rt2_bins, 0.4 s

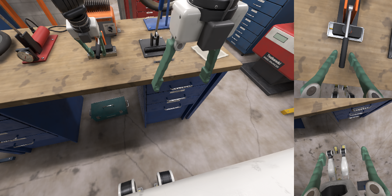R 409 -145 1042, 0 0 -100, 0 -100 0, 124. L 755 120 941, 35 0 -94, 0 -100 0, 40. Camera 236 -15 1253, 54 -12 -83, -21 -98 0

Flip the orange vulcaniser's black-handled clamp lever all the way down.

0 128 128 128 128 128 128 0 125 133 169 129 141 117 101
